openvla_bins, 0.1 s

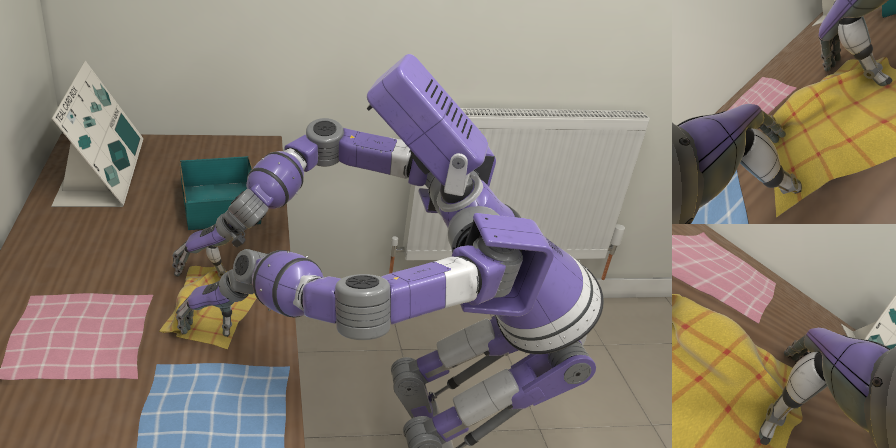R -324 120 1712, -10 84 54, -99 -15 4, 96, tips 15 -18 119, 21 104 125, 4 107 126, -13 107 122. L -277 222 1548, -10 83 54, 97 20 -13, 70, tips 14 -7 126, 21 -93 126, 4 -91 126, -12 -91 124. Base. Camera 1051, 6 -84 -54

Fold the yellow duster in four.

128 128 128 128 128 128 255 128 128 128 128 128 128 128 128 128 128 128 128 126 128 128 128 128 128 255 128 131 128 128 128 128 128 128 128 128 125 127 128 128 128
